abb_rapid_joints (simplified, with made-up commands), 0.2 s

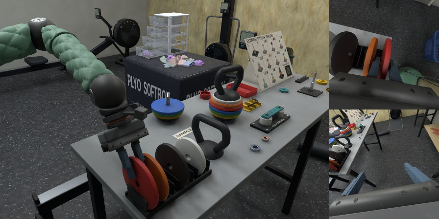R joints -21 49 67 121 -93 85 -16, 469 -738 213, 81 20 -56, 23 -97 -1, 110. L joints 99 18 -97 116 -89 50 8, 573 -240 110, -1 -53 -85, -100 1 0, 24. Torso joints 530. Camera 301 -635 525, 60 66 -45, 74 -67 1
T_ROB_R: MoveAbsJ [-21.1,49.4,67.1,120.8,-92.9,85.1,-15.6], v10, fine, tool0;
T_ROB_R: g_MoveTo 110.0;
T_ROB_L: MoveAbsJ [98.7,17.6,-97.3,115.6,-89.1,50.4,8.3], v10, fine, tool0;
T_ROB_L: g_MoveTo 24.0;
Set_torso [529.8];

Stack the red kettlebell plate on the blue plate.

T_ROB_R: MoveAbsJ [-21.1,49.3,67.1,120.8,-92.9,85.1,-15.6], v10, fine, tool0;
T_ROB_L: MoveAbsJ [98.6,17.2,-97.7,115.4,-89.9,49.9,8.7], v40, fine, tool0;
